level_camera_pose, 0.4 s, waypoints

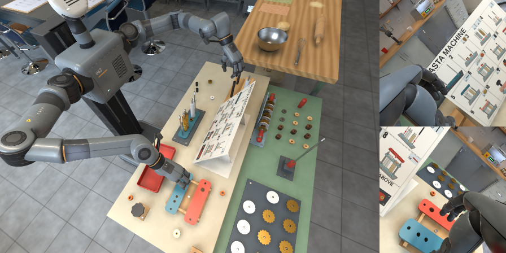R -91 724 212, -1 100 0, 89 0 -45, 70, tips 17 3 124, 28 90 125, 6 90 124, -16 90 121. L 170 588 689, -1 100 0, -67 -1 75, 40, tips 17 -18 123, 26 -75 125, 6 -75 124, -15 -76 121. Base. Camera 857, -4 85 53, 100 5 0
R477681303499600500589500455070t500500500i500500500m500500500r500500500 L543647422499600500433499575040t500500500i500500500m500500500r500500500 B500500500

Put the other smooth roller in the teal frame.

L573659437500600500433500574041i500500499
